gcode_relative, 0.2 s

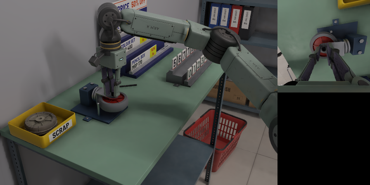R 728 -248 97, 0 0 -100, 83 -56 0, 20. Base. Camera 563 602 559, 8 -87 -48, -100 -9 0

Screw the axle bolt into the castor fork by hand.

G91 G1 X-0.4 Y-0.1 Z-0.1 A-0.1 B-0.1 C22.6 S20.0
